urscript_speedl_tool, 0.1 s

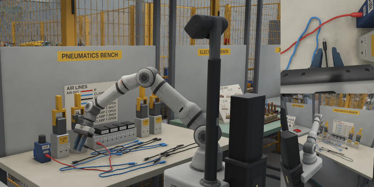R -327 557 1804, -32 87 -37, -76 0 65, 24. Base. Camera 633, 0 15 99, 100 0 0

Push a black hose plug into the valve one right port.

speedl(in_tool([0.001, -0.021, 0.083, 0.00, 0.08, -0.11]), a=5)
rq_move(198)
set_base([0.000, 0.000, 0.00])
